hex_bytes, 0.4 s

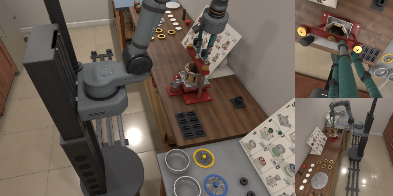R 257 566 840, -3 99 16, 95 8 -31, 38. Base. Camera 1648, -1 72 69, 100 1 0

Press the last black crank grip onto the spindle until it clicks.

81B7EF7EC72567D802B39800800800
